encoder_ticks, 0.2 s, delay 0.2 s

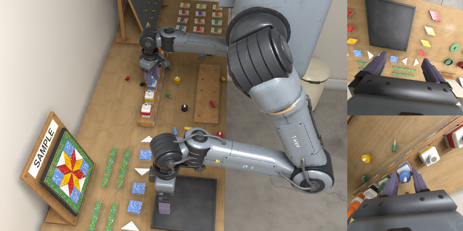R joints -10 -2 15 99 -15 -89 25, 364 -319 93, 0 -1 -100, 42 91 -1, 40. L joints -36 7 -1 136 28 -100 -23, 220 290 209, 0 0 -100, 0 100 0, 94. Torso joints 696. Base. Camera 146 804 1119, 7 -67 -74, -99 -11 0
1939,2027,2219,3171,1877,1036,2330,40,1635,2126,2036,3592,2368,906,1789,94,696,0,0,2048

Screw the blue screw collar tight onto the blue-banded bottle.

1970,2032,2285,3144,1524,1039,2021,40,1635,2127,2036,3594,2367,904,1790,94,695,0,0,2048
